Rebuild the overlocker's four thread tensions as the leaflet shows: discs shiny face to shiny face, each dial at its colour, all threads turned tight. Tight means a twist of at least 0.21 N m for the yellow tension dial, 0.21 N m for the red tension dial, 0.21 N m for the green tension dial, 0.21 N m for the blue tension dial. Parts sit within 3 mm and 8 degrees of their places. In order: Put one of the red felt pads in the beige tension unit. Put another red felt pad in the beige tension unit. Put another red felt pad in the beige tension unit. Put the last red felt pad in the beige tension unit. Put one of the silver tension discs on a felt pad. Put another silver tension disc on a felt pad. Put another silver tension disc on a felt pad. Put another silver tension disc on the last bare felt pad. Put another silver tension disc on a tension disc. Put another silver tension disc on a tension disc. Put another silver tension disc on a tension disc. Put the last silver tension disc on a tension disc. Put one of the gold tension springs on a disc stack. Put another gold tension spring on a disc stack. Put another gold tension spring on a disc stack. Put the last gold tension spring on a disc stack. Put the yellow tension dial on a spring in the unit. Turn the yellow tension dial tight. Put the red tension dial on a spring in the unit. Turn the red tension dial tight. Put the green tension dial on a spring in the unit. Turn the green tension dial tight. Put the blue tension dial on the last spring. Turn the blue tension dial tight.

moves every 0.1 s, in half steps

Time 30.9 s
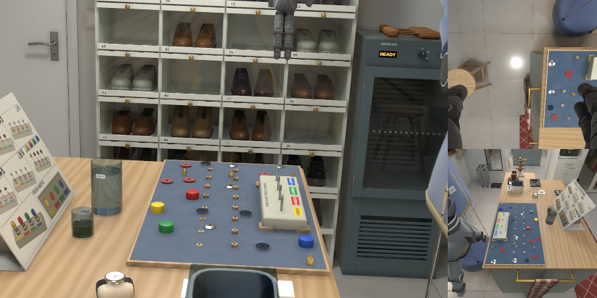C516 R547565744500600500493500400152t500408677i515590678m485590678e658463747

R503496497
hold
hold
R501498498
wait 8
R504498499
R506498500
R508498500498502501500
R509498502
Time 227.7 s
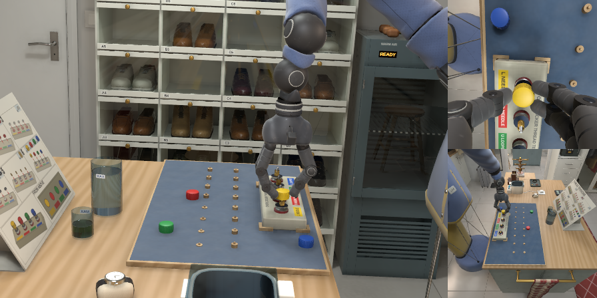C516 R541626604500600500400500505025t500475677i515522678m485523678e556473689

R501498496501572502500t500508497i500496498m500495498
R501498496500590500500t500516495i500491497m500490497e494512508
R501498496500596500500t500520492i500486495m500485494
R501498496500596500500t500518493e494512508
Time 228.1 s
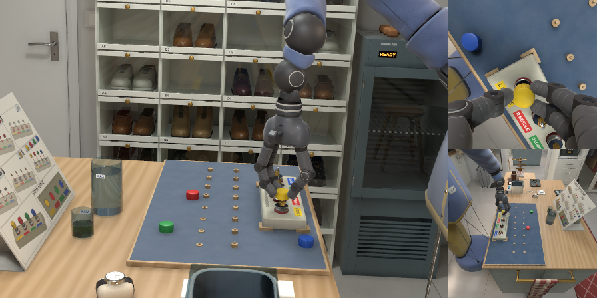C516 R541626604500600500421500561022t500477676i515520677m485522678e554474690

R501498496501596502500t500518493m500484495
R501496496501598502500m500484495
R499496498500598500500e495514512
R499498498500596500500
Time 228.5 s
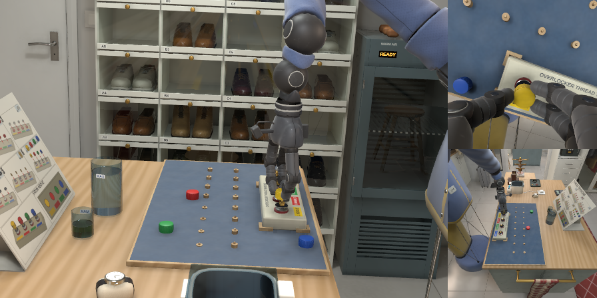C516 R541626604500600500482500598021t500477676i515520677m485522678e553477692

R501498496502596499500
R501496496500598500500e495514510
R499498498501598502500
R501498498501596502500e495512510
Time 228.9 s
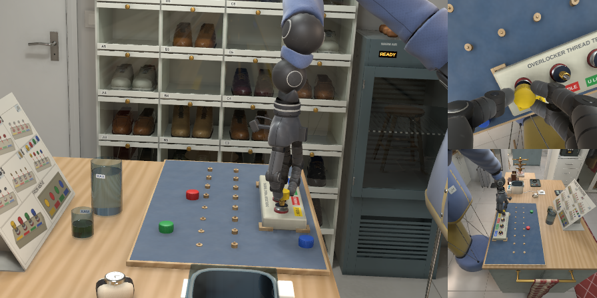C516 R540627604500600500552500585021t500478676i515521677m485523678e552479693

R501496498500596500500
R501498498500598500500e497514511
R501498498501598502500
R501496498501596502500
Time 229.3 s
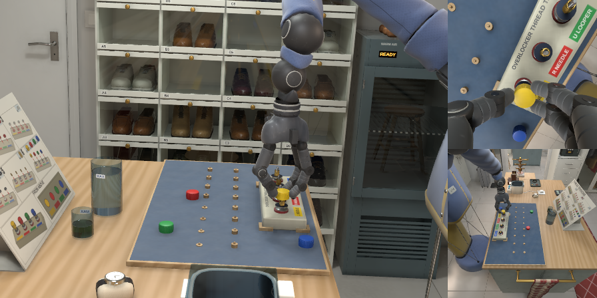C516 R540626604500600500596500529021t500478676i515521677m485523678e551481695

R501498498500596500500e495514512
R501498498500596500500
R501498496501598502500e496512507
R501498496501598502500
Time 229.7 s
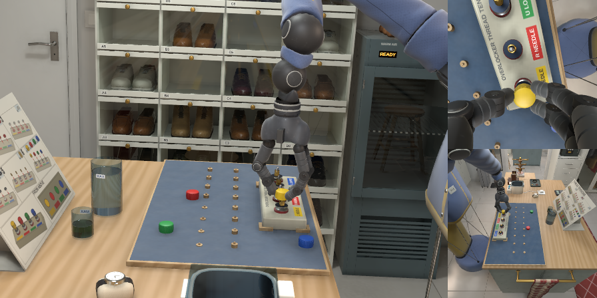C516 R540627605500600500591500458021t500478676i515521677m485522678e550483697

R501496496500596500500e497512509
R501498498500596500500
R501498496501598502500e497512509
R501498496501596502500
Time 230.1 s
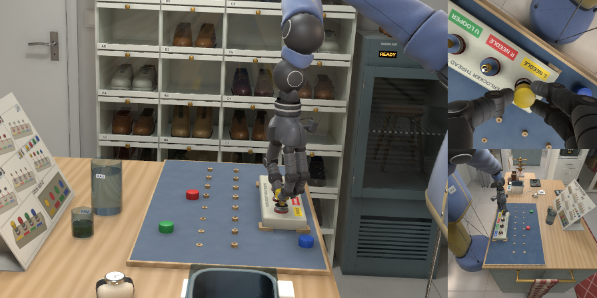C516 R541627605500600500540500408021t500478676i515521677m485522678e550486698

R501498496500596500500e497512509
R501498496500598500500
R501498496501598502500e496512507
R501498496501596502500
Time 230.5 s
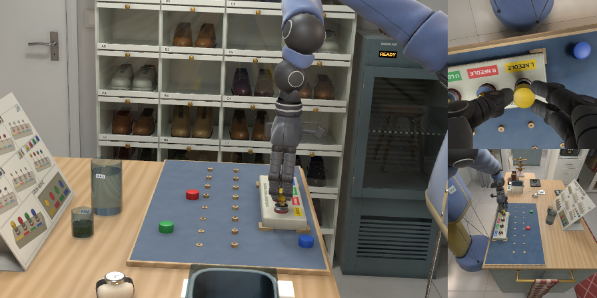C516 R541627605500600500469500405021t500477676i515520677m485522678e549488699

R501498496500596500500e498512507
R501498496500596500500
R501498496502590501500
R499498498502558501500e495508506
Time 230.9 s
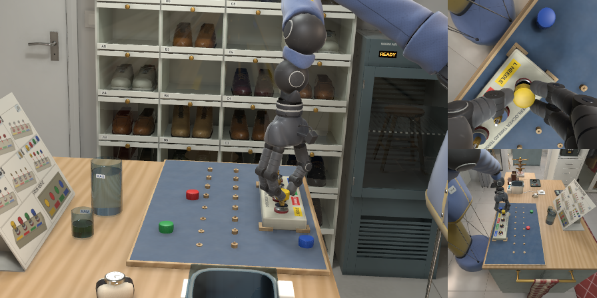C516 R541627604500600500415500448021t500477676i515520677m485522678e548490700

R499498498500522500500
hold
hold
R499498498500496500500t500514495i500491497m500488495
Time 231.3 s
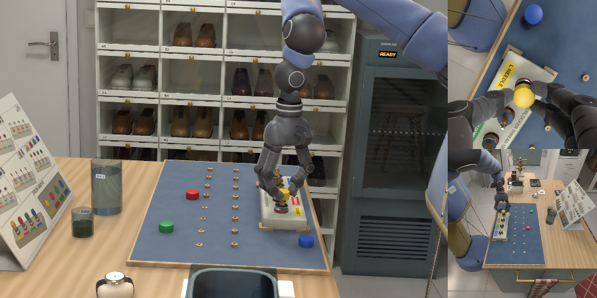C516 R541627604500600500410500457021t500477676i515520677m485522678e548490700

R499498498500494500500t500505499i500497500m500496499
R499498498501492502500t500499500i500501500m500501500
R500498500501492502500t500498500i500502500m500502500
R502498499500484500500t500497499i500503499m500504500
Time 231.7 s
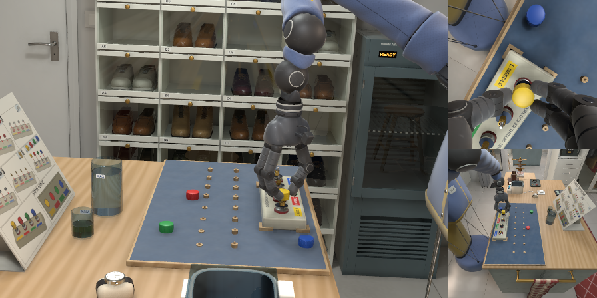C516 R541627604500600500412500453025t500475677i515521677m485523678e548490700

R502498499500472500500t500497500i500504500m500505500e504496501
R500498500500444500500t500496500i500506500m500505500
R499498498500418500500i500505501e504494501
R499498498500406500500
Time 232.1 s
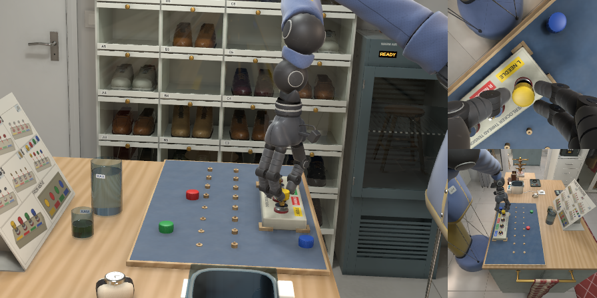C516 R541627605500600500437500422034t500471676i515527677m485528678e548489700

R499496498500404500500e504494499
R500498500500404500500
R501498498500404500500e504492499
R501498498500404500500
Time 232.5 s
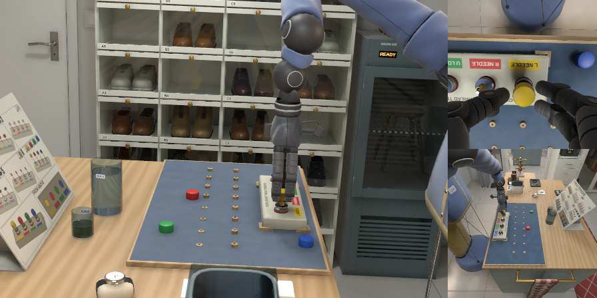C516 R541627605500600500504500400036t500470677i515528678m485529678e549487699

R499496496500404500500e503492497
R499498498500404500500
R501498498500404500500e503494497
R501498498500404500500
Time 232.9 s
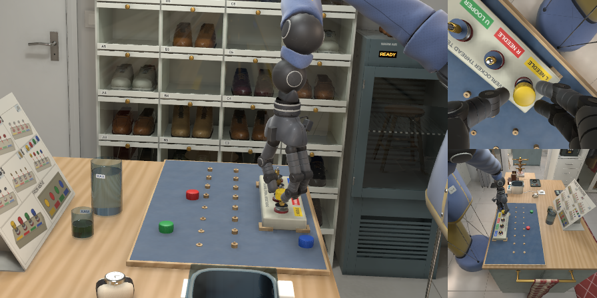C516 R540627605500600500569500428036t500470677i515528678m485529678e550485698

R501496496500404500500e505492494
R501498496500404500500
R501498496500404500500e505492494
R501498496500406500500
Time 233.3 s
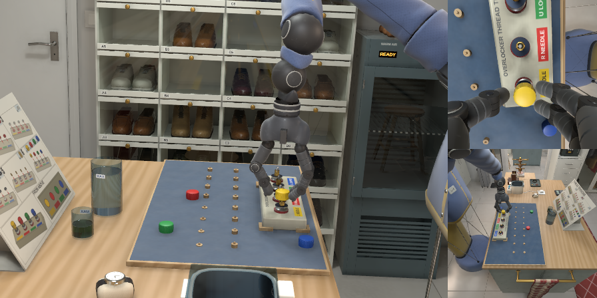C516 R540627604500600500600500492036t500470677i515528678m485529678e551482696

R503496495500406500500e505492494
R505498494500404500500
R505498496500404500500e503492495
R503498497499404498500
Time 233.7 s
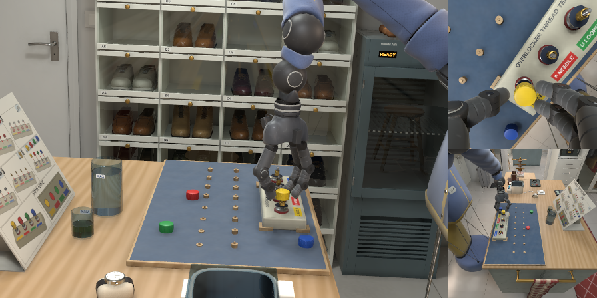C516 R540627604500600500580500559036t500470677i515528678m485529678e551480694

R503496497500404500500e505492496
R503498497500404500500
R503496497500404500500e505492496
R503498497499404498500
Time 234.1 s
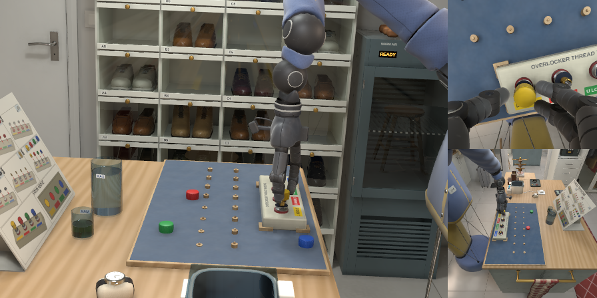C516 R540626604500600500521500598036t500470677i515528678m485529678e552478692

R506498498499404498500e506492498
R504498499500404500500
R504496499500404500500e506490498
R504496499500404500500
